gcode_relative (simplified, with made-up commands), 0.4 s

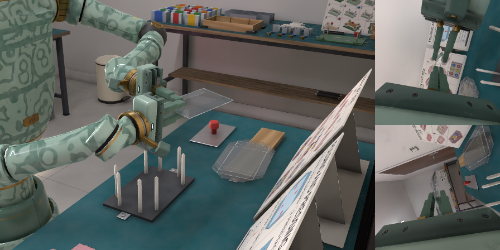R 603 -9 211, 31 95 0, -9 2 -100, 16. L 581 30 214, 94 -32 -9, -9 1 -100, 1. Base. Camera 983 -849 583, -36 84 -41, 92 40 2

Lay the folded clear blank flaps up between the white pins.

T1 G91 G1 X-0.2 Y0.5 Z-0.2 A0.0 B0.0 C0.0 S0.0
T2 G91 G1 X0.0 Y0.0 Z0.0 A0.0 B0.0 C0.0 S0.0
